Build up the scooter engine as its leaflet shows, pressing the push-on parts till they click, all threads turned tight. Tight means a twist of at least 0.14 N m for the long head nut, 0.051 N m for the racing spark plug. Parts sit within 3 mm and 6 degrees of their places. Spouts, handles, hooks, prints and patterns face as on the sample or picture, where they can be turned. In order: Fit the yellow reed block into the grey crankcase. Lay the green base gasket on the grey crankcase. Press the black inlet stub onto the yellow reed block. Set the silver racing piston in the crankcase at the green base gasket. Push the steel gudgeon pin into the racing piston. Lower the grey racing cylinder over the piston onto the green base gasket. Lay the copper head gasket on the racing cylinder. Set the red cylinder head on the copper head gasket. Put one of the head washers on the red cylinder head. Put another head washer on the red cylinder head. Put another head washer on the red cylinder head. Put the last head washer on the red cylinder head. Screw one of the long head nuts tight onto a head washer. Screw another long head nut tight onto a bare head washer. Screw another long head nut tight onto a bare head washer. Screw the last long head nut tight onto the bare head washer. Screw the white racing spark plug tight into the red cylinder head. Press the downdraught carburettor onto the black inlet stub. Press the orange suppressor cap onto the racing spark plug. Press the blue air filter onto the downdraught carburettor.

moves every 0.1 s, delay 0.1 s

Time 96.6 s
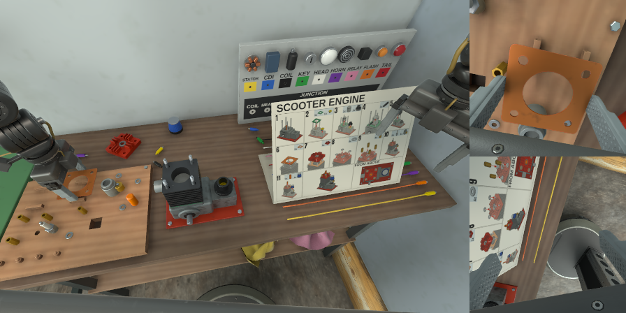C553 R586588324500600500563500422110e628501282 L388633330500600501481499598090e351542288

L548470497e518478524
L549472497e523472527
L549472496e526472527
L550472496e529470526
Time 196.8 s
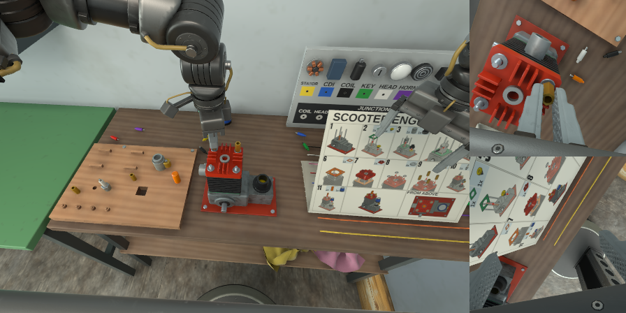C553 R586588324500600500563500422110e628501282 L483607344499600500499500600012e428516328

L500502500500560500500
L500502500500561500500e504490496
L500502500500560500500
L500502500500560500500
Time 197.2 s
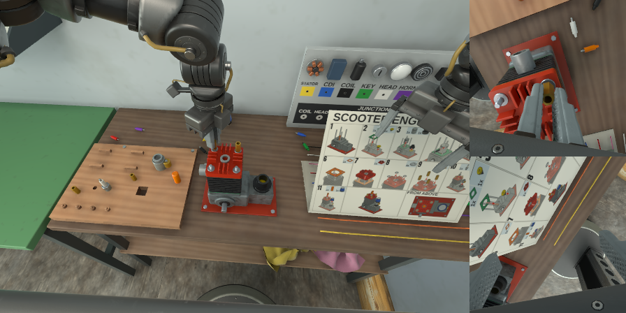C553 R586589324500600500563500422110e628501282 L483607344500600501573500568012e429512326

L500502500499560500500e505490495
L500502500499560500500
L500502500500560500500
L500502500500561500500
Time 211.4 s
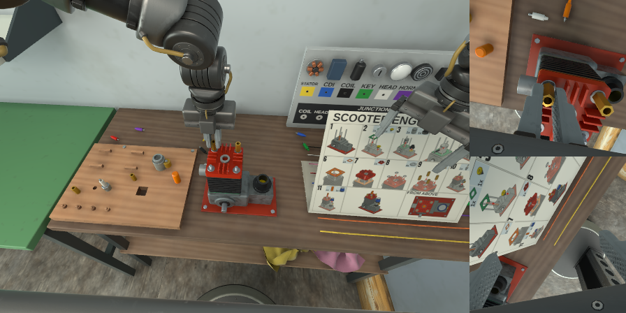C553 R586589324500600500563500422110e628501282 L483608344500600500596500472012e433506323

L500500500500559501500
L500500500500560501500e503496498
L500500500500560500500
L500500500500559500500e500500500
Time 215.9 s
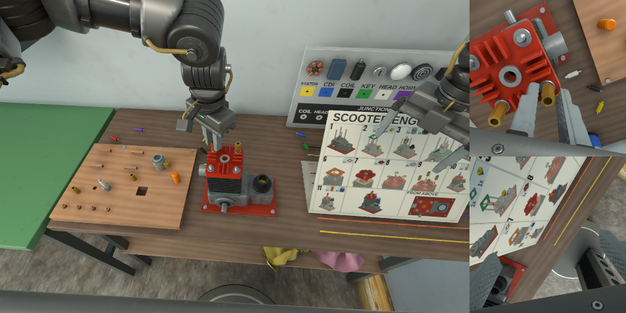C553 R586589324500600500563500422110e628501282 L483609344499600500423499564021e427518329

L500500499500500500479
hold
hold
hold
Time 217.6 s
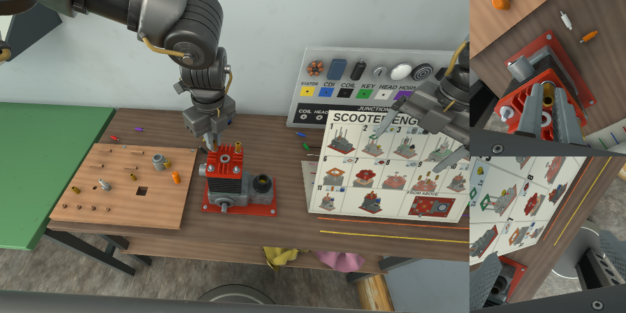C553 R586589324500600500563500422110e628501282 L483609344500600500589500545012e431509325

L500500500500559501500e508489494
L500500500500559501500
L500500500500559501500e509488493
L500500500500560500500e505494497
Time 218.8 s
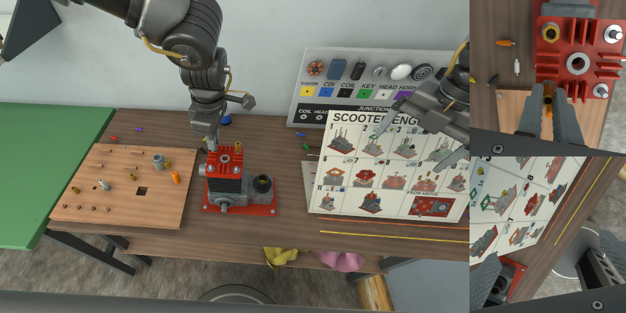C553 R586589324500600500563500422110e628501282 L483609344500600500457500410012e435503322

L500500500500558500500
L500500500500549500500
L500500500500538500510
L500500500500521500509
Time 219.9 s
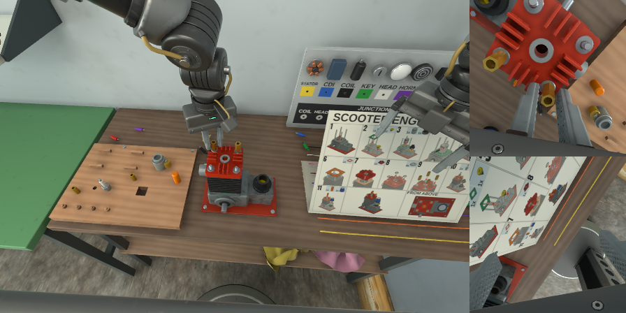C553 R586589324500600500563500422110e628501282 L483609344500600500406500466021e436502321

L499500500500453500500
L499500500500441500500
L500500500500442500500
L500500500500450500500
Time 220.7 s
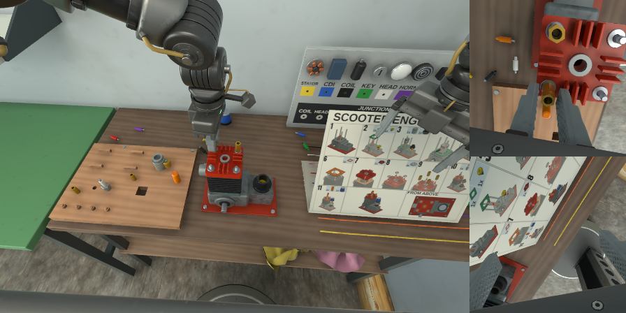C553 R586588324500600500563500422110e628501282 L483609344500600500485500401021e432507324

L500500500500500500479
hold
hold
hold
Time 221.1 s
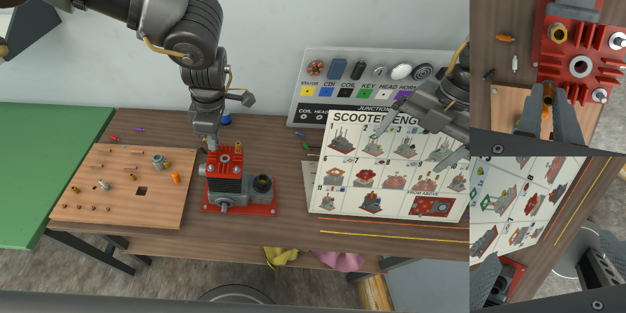C553 R586588324500600500563500422110e628501282 L483609344500600500485500401012e432507324

hold
hold
L500500500501523500500
L500500500500546500500
L500500500500559500500
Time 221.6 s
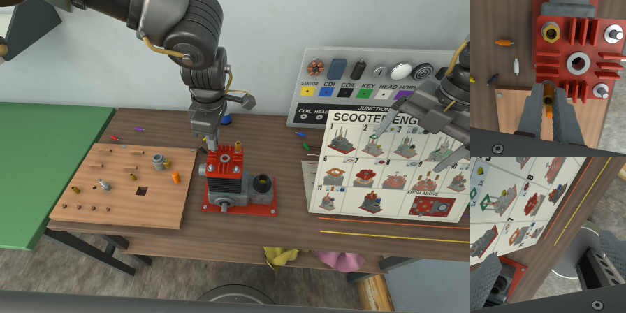C553 R586588324500600500563500422110e628501282 L483609344500600500456500410012e433506323

L500500500500557500500
L500500500500549500500e508490494
L500500500500536500500
L500500500500521500500
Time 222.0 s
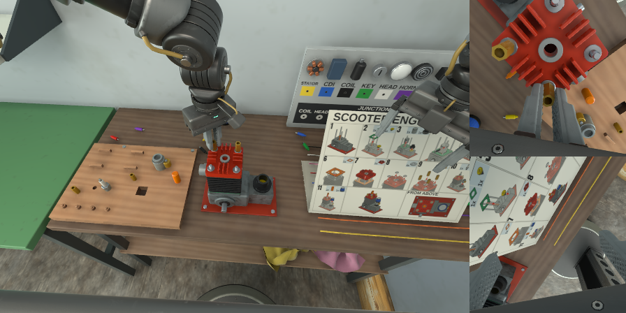C553 R586588324500600500563500422110e628501282 L483609344500600500410500456012e436503322

hold
hold
hold
L500500500500501500510
L500500500500501500509
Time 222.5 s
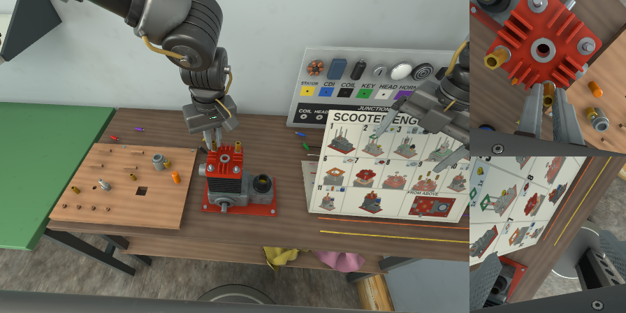C553 R586588324500600500563500422110e628501282 L483609344500600500408500462012e436502321

hold
hold
hold
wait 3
L500489500
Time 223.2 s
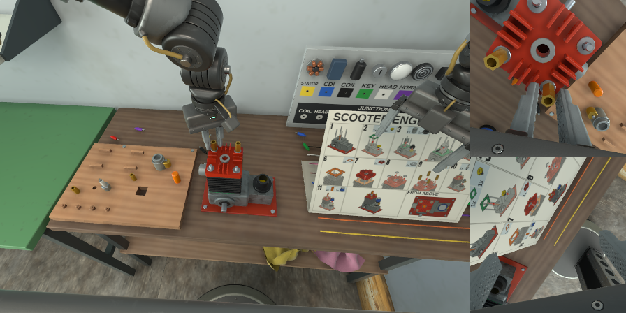C553 R586588324500600500563500422110e628501282 L483609344500600500407500463021e436502321

L498480499500498500500
L491479498500491500500
L481487497500485500500
L469498497500481500500
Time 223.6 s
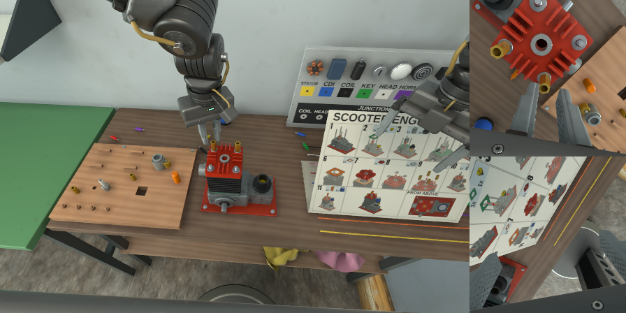C553 R586588324500600500563500422110e628501282 L479602343500600500412500453021e431498319

L460507497500480500505e458510504
L455512496500480500500e454515504
L455514496500481500500e453519503
L456514495500481500500e453521501
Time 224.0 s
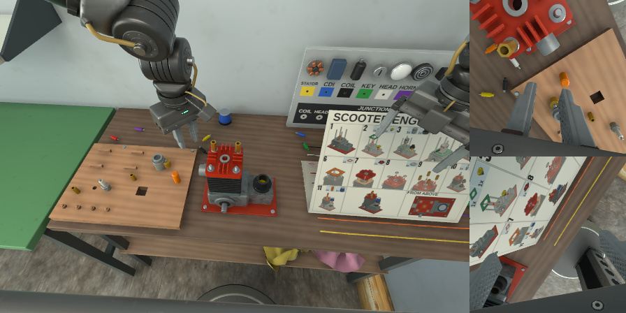C553 R586588324500600500563500422110e629501282 L463606342500600500428500430026e414503319

L457514495500480500500e456519498
L457514495500480500500e457520495
L456515496500481500500e457522493
L456515496500481500500e458521490
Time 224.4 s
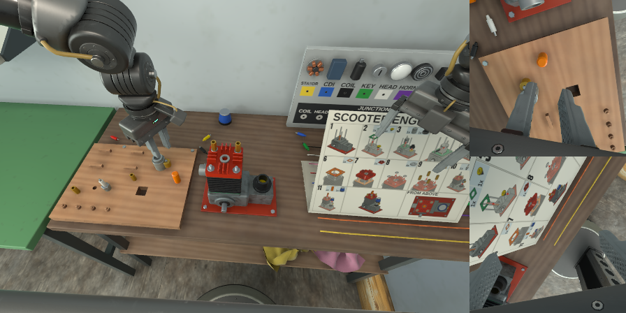C553 R586588324500600500563500422110e628501282 L445612340500600500450500413026e395512318

L456514496500481500500e459522488
L456514495500480500500e460525486
L456515495500480501500
L457515495500481501500
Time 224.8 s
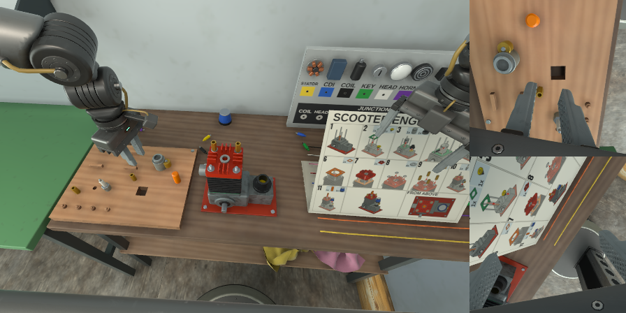C553 R586589324500600500563500422110e628501282 L427618338500600500476500403026e378521312

L457514496500481500500
L456514496500480500500
L456514495500480500500
L456515495500481500500e470521475
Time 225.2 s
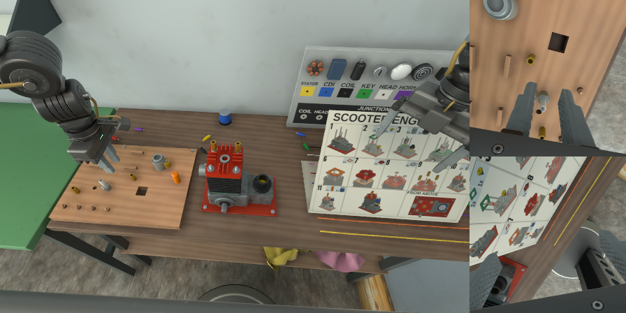C553 R586589324500600500563500422110e628501282 L409624336500600500503500400026e365528302

L456515495500481500500e473521475
L456515495500481501500e475520475
L456514496500480501500e479516476
L457515496500480500500e482515477
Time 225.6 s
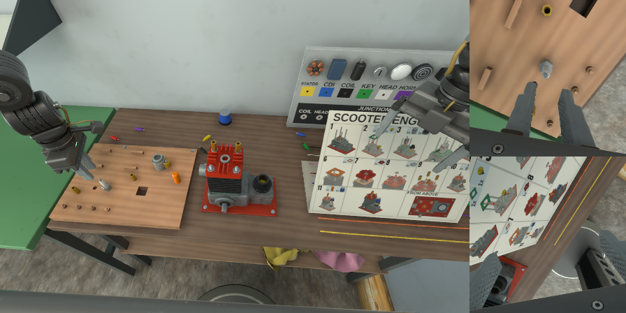C553 R586589324500600500563500422110e628501282 L391630334500600500530500405026e355536292

L459517496500480500500e484512478
L464520496500481500500e487515482
L471521497500481501500e490519487
L481519498500481501500
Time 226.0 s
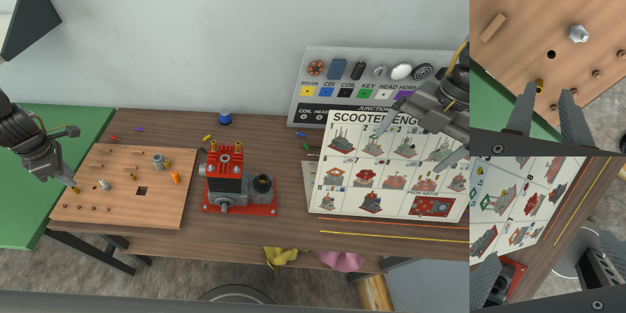C553 R586588324500600500563500422110e628501282 L377637332500600500555500417026e350542284

L491515499500482500500
L498508500501488500500
hold
hold
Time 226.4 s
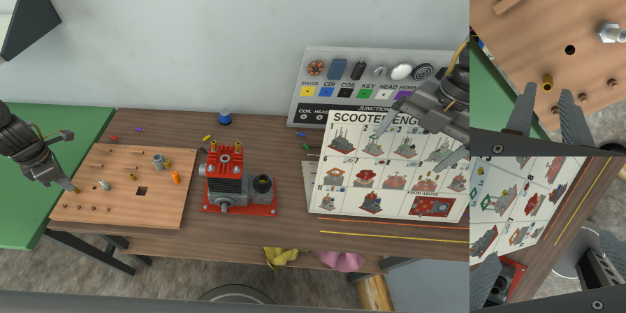C553 R586588324500600500563500422110e628501282 L374642332500600500569500428026e349545283

hold
hold
L499508500
L499515500e500511502
L499518500e502515503
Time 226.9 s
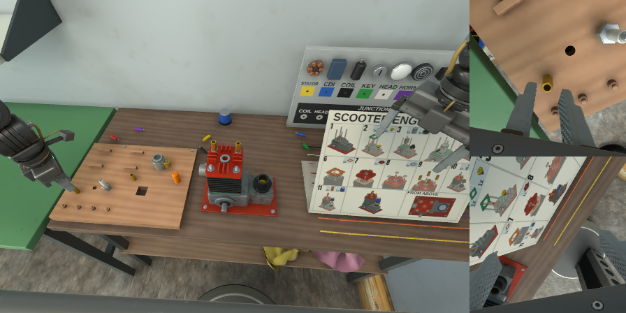C553 R586588324500600500563500422110e628501282 L374643332500600500569500428026e349547284

L500515500e501511502
L500509500e502505502
hold
hold
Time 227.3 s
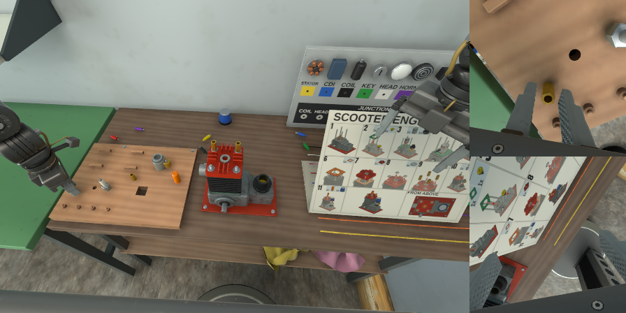C553 R586588324500600500563500422110e629501282 L374649332500600500569500428026e349549285

L500499500500500500474
hold
hold
hold
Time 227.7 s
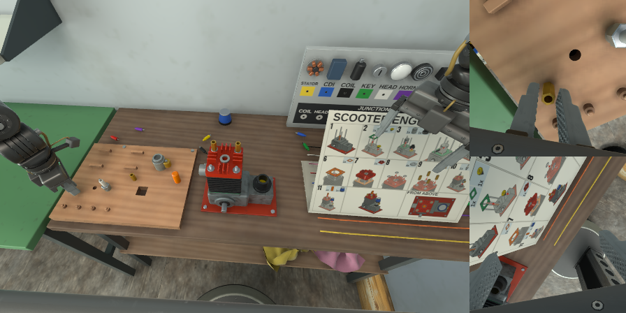C553 R586588324500600500563500422110e628501282 L374648332500600500569500428012e349549285

hold
hold
L502490500500496500500
L505479499500490500500
L514470499500485500500
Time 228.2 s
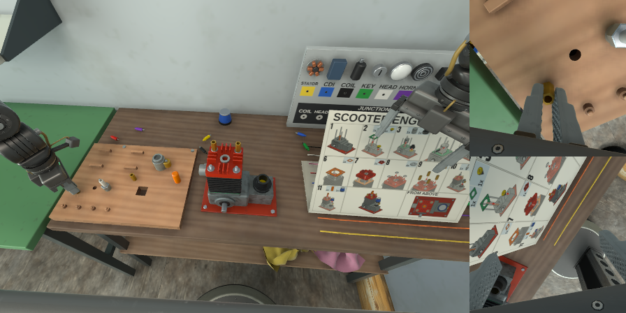C553 R586588324500600500563500422110e628501282 L374646332500600500572500430012e349548284

L525468498500482500500
L535471498499480500500
L541476499499479500500
L544480499499479500500e517483524
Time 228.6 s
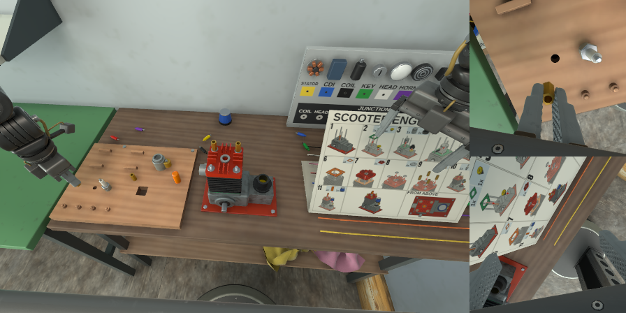C553 R586588324500600500563500422110e628501282 L385634331500600500587500451012e351544288

L545481498500479500500e518478524
L545482497500479500500e519480524
L546482497500479500500e524483527
L546483497500479499500e527477526
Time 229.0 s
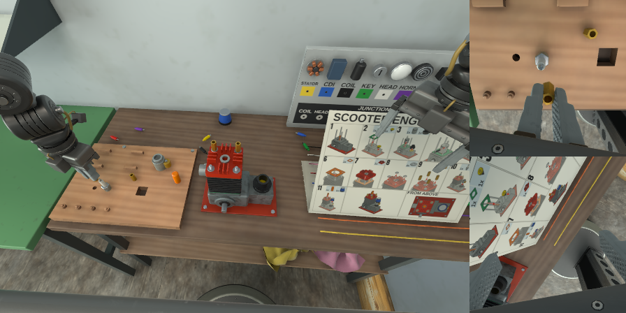C553 R586588324500600500563500422110e628501282 L403626331499600500598501478012e360536298

L545483498500479499500e529476525
L545484498499479499500e531480525
L545483497499480500500
L545483498500479500500
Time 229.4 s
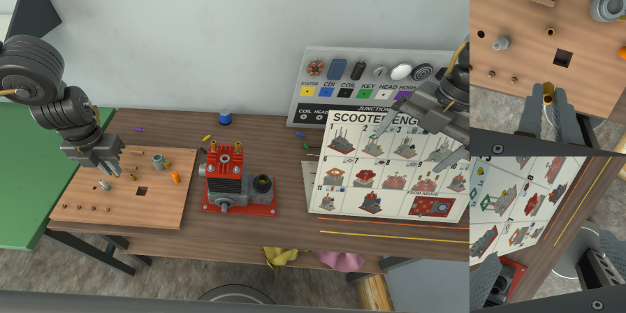C553 R586589324500600500563500422110e628501282 L422620330500600500600500507012e372527309

L546483498500479500500
L546483498500479499500
L545483497500479499500
L545483497500479500500e540483516
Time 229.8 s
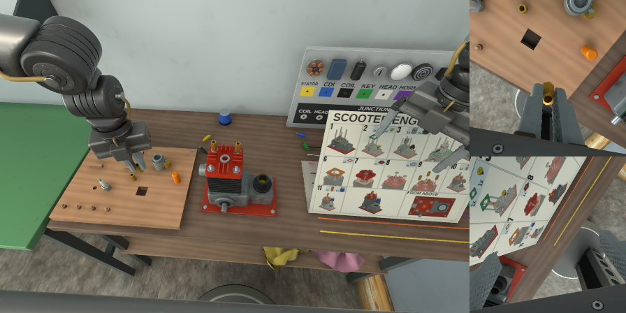C553 R586589324500600500563500422110e628501282 L440613329500600500593500536012e387521317

L545483498500479500500e542482514
L546483498500479500500
L545483498500480500500
L544483498500480500500e541485507
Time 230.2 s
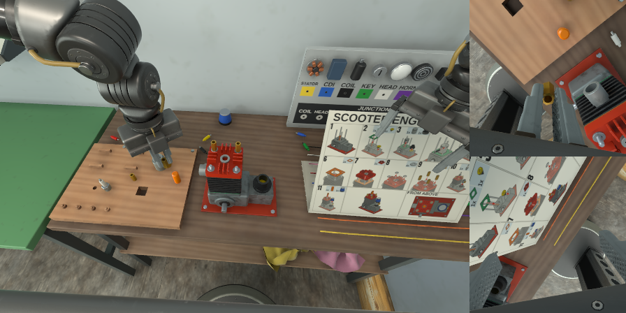C553 R586589324500600500563500422110e628501282 L459606328499600500579500561012e404515323

L545483498500479499500e543477501
L545483497500479499500e544477498
L546484497500479500500
L546487497500480500500
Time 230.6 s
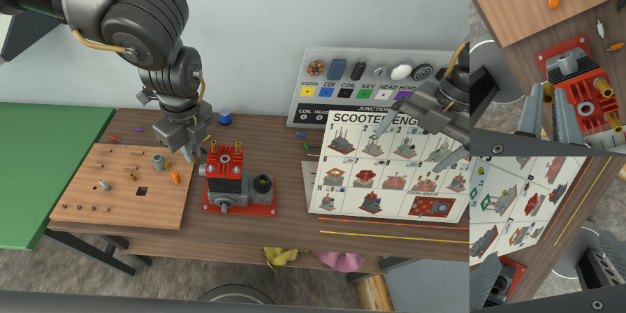C553 R586589324500600500563500422110e628501282 L477599328500600500558500581012e422507323

L545492498500479499500
L538501498500479499500
L530510499500479500500
L518515499500480500500
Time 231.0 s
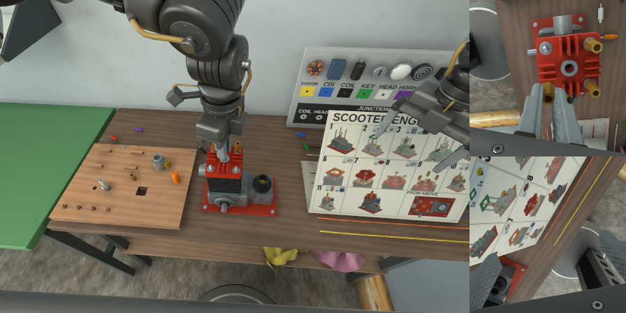C553 R586589324500600500563500422110e628501282 L494597327500600500532500595012e437509325

L508514500500481499500
L502509500500487499500
hold
hold
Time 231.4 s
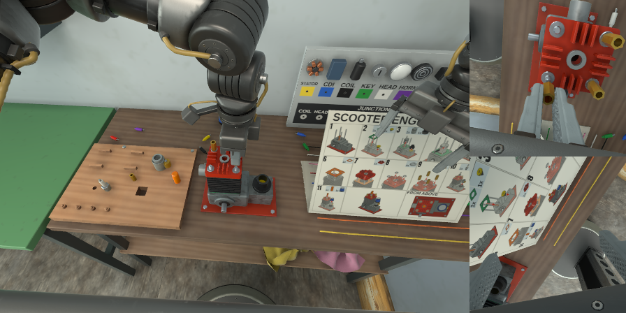C553 R586589324500600500563500422110e628501282 L498602327500600500510500599012e439512326

L500500499
hold
L500501500
L499503500
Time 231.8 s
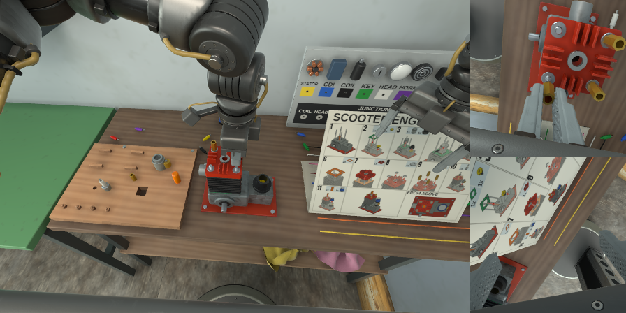C553 R586589324500600500563500422110e628501282 L498602327500600500511500599012e439513326

L499505500e502499499
L500506500e502500500
L500506500e502503501
L500508499
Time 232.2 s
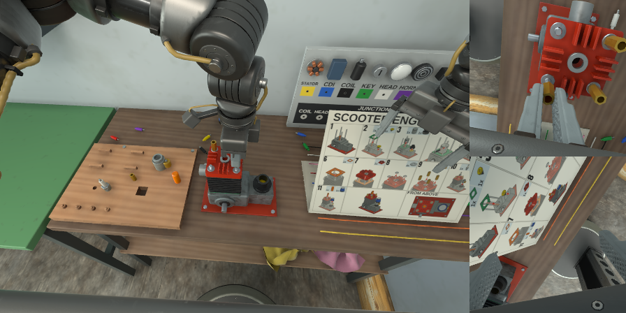C553 R586589324500600500563500422110e628501282 L498604327500600500511500599012e440513327

L500508500
L500508500
L500507500
hold
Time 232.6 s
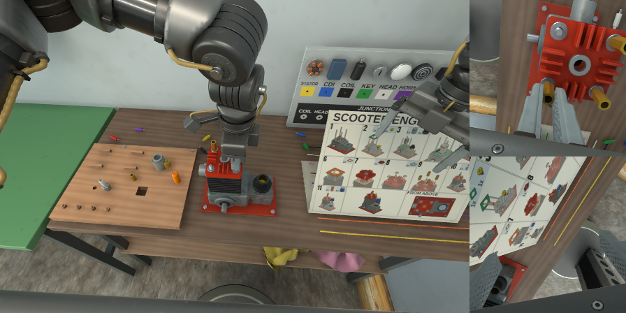C553 R586589324500600500563500422110e628501282 L498607327500600500511500599012e441515327

hold
hold
L500502500500523500500
L500503499500546500500
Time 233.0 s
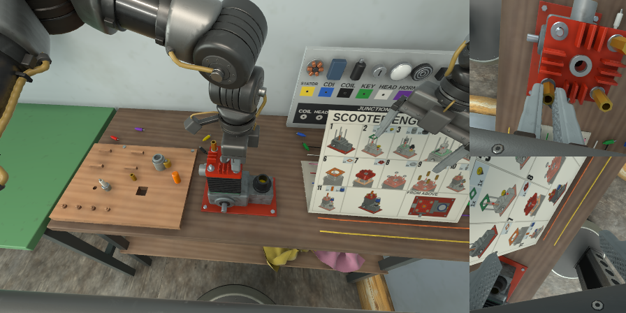C553 R586589324500600500563500422110e628501282 L498607327500600500512500599012e441515328

L500503499500559500500e503492496
L500503499500560500500
L500503500500560500500
L500503500500560500500
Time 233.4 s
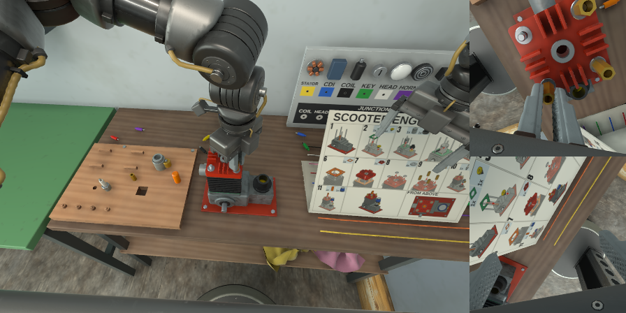C553 R586588324500600500563500422110e628501282 L498607327500600500580500561012e442512326

L500503500500561500500e503491496
L500503500500561500500
L500503500500560500500
L500503500500560500500e504491495
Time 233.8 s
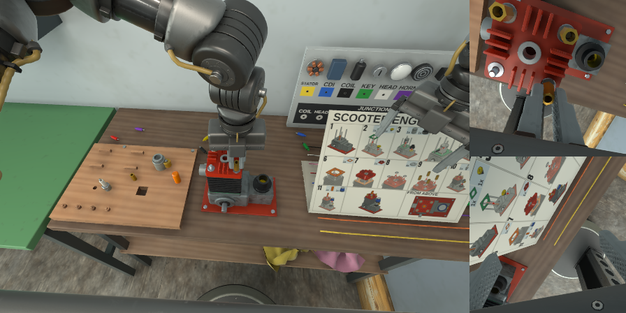C553 R586589324500600500563500422110e628501282 L498607327500600500598500482012e443508324

L500503500500561500500
L500503500500560500500
L500503500500560500500
L500503500500561500500e505492494
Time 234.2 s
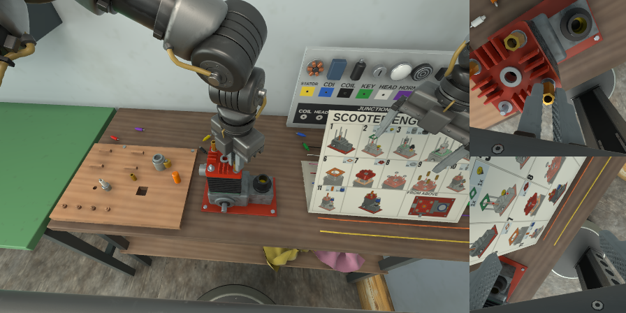C553 R586589324500600500563500422110e628501282 L498607327500600500553500415012e445505322

L500503500500561500500
L500503500500560500500
L500503500500560500500e507492494
L500503500500560500500
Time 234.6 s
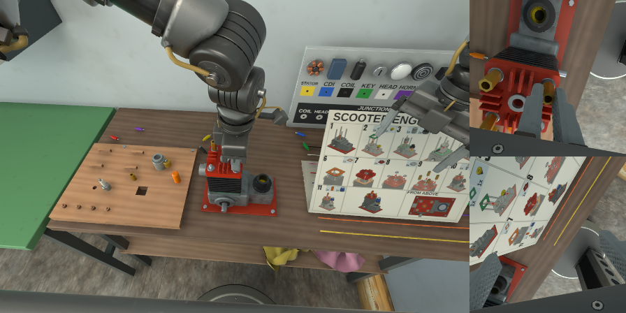C553 R586588324500600500563500422110e628501282 L498607327500600500472500404012e447501319

L500503500500560500500
L500503500500561500500
L500503500500560500500e508492493
L500503500500557500500
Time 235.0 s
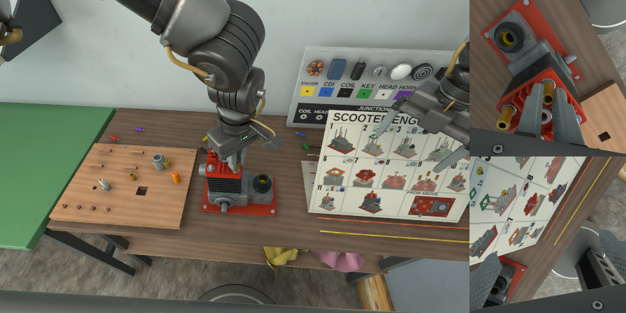C553 R586588324500600500563500422110e628501282 L498607327500600500410500456012e449497317

L500503500500538500500
L500503500500518500510
L500503500500505500509
hold
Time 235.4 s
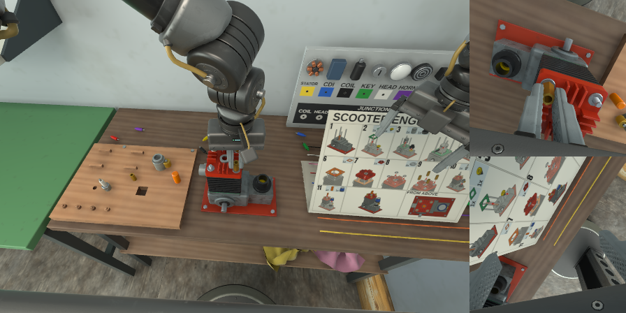C553 R586589324500600500563500422110e628501282 L498607327500600500400500500012e450496315

hold
hold
L500499499
hold
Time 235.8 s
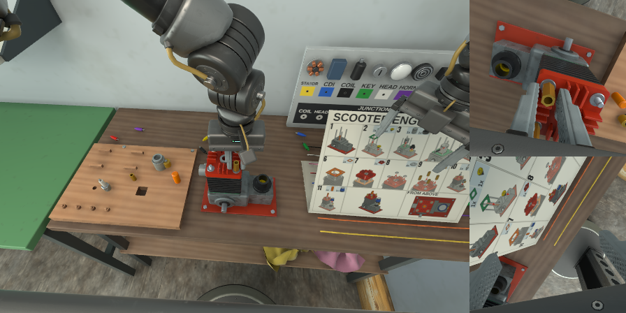C553 R586589324500600500563500422110e628501282 L498608327500600500400500500021e451496315

hold
hold
L500500500500477500500
L500500500500454500500
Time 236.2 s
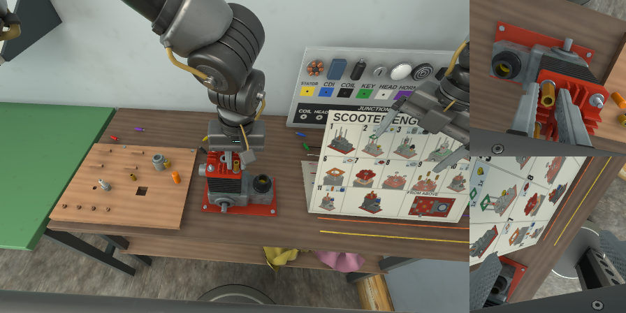C553 R586589324500600500563500422110e628501282 L498608327500600500401500490021e450497316

L499500500500442500500
L499500500500441500500e495507506
L500500500500440500500
L501500499500440500500
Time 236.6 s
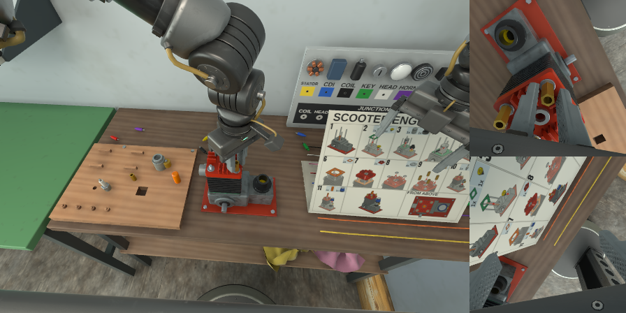C553 R586589324500600500563500422110e628501282 L498608327500600500440500420021e448500319

L500500499500441500500
L499500500500441500500e495508505
L499500501500440500500
L500500500500441500500
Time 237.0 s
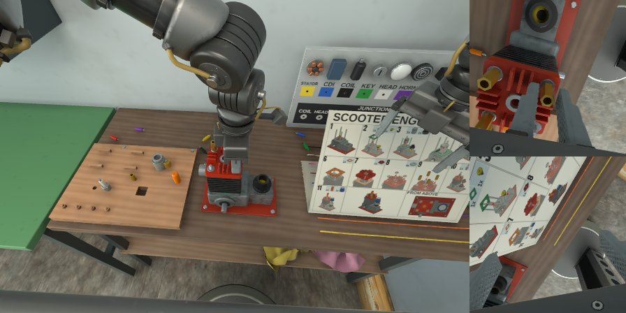C553 R586588324500600500563500422110e628501282 L498608327500600500519500402021e445503321

L500500500500441500500e496508506
L500500500500441500500
L500500500500440500500
L500501500500440500500
